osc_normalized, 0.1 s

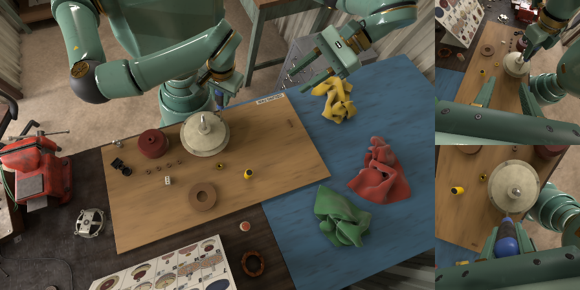R 419 58 250, -1 2 -100, -77 -64 0, 29. L 501 237 359, -1 -71 -70, -100 1 0, 45. Base. Camera 770 -78 801, -36 13 -93, 34 94 0

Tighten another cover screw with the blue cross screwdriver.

[-0.023, -0.001, -0.004, -0.002, 0.001, 0.316, 0.66, 0.000, 0.000, 0.000, 0.000, 0.000, 0.000, 0.18, 0.000, 0.000, 0.000]
